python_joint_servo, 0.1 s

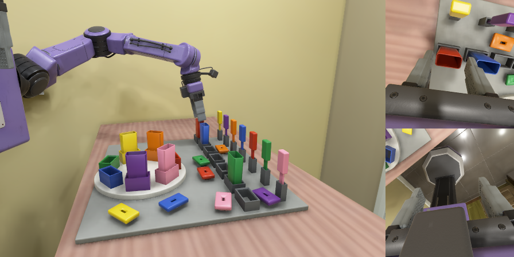R joints 152 44 70 116 100 117 -153, 334 -130 1177, 0 0 -100, 0 -100 0, 94. L joints 146 61 25 90 -50 -80 -123, 546 470 981, 20 7 -98, 35 -94 0, 55. Torso joints 719. Base. Camera 646 -385 1174, -14 95 -27, 99 14 -1
right.servo_j([2.661, 0.762, 1.218, 2.027, 1.752, 2.041, -2.664])
right.gripper.move(0.094)
left.servo_j([2.540, 1.073, 0.434, 1.566, -0.875, -1.400, -2.153])
left.gripper.move(0.055)
torso.move(0.719)
base.move(0.000, 0.000, 0.000)

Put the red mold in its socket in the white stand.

right.servo_j([2.661, 0.763, 1.218, 2.027, 1.752, 2.041, -2.664])
left.servo_j([2.503, 1.080, 0.425, 1.578, -0.916, -1.340, -2.161])
